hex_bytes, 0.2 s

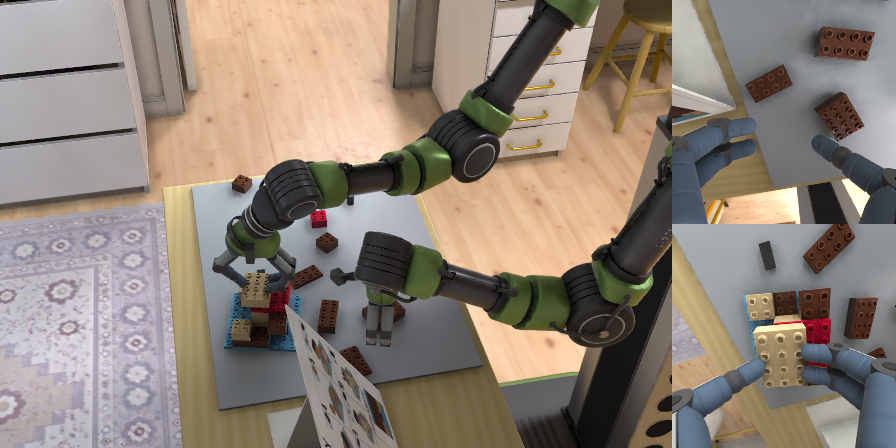R -136 1098 1013, 0 100 -1, 100 0 -5, 33, tips 0 -26 130, 12 24 130, -12 24 130. L 76 1112 940, -1 100 1, 11 0 99, 51, tips 0 35 132, 12 -34 133, -12 -34 133. Base. Camera 1200, 0 68 73, 100 0 0

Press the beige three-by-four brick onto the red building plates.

801808837800800800DB6800800800800800800800800800800800800800800800969800800800800800800800800800800800800
